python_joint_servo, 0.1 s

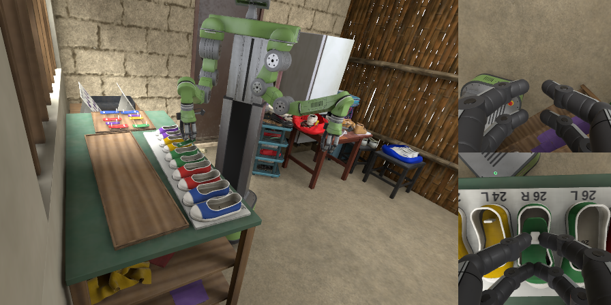R joints -12 -12 64 63 111 164 69, 467 -97 901, -7 6 -100, 64 77 0, 5, tips 19 -10 146, 18 11 145, -18 4 146, -18 -6 146. L joints 72 -23 79 60 111 158 -125, 200 564 930, 0 0 -100, 96 27 0, 12, tips 18 15 147, 18 -14 147, -18 -14 147, -18 14 147. Torso joints 710. Base. Camera 1498 451 1420, -86 -27 -44, -36 92 13
right.servo_j([-0.204, -0.206, 1.114, 1.093, 1.937, 2.856, 1.212])
right.gripper.move(0.005)
right.move_thumb(0.019, -0.010, 0.146)
right.move_index(0.018, 0.011, 0.145)
right.move_middle(-0.018, 0.004, 0.146)
right.move_ring(-0.018, -0.006, 0.146)
left.servo_j([1.256, -0.398, 1.378, 1.055, 1.946, 2.750, -2.180])
left.gripper.move(0.012)
left.move_thumb(0.018, 0.015, 0.147)
left.move_index(0.018, -0.014, 0.147)
left.move_middle(-0.018, -0.014, 0.147)
left.move_ring(-0.018, 0.014, 0.147)
torso.move(0.710)
base.move(0.000, 0.000, 0.000)

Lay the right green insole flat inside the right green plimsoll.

right.servo_j([-0.206, -0.201, 1.069, 1.132, 1.951, 2.835, 1.231])
right.gripper.move(0.000)
right.move_thumb(0.019, 0.004, 0.139)
right.move_index(0.018, -0.008, 0.136)
right.move_middle(-0.018, -0.018, 0.133)
right.move_ring(-0.018, 0.015, 0.134)
left.gripper.move(0.013)
left.move_middle(-0.018, -0.015, 0.147)
left.move_ring(-0.018, 0.015, 0.147)
